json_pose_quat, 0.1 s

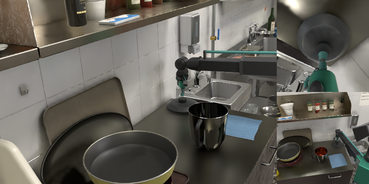R 589 712 76, 0 0 -100, -12 99 0, 40. Camera -1008 1220 762, 92 -15 -36, -18 -98 -6
{"arm": {"position": [0.589, 0.712, 0.076], "rotation": [0.001, 0.060, -0.998, 0.001], "gripper": 0.040}}

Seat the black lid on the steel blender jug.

{"arm": {"position": [0.589, 0.712, 0.074], "gripper": 0.000}}
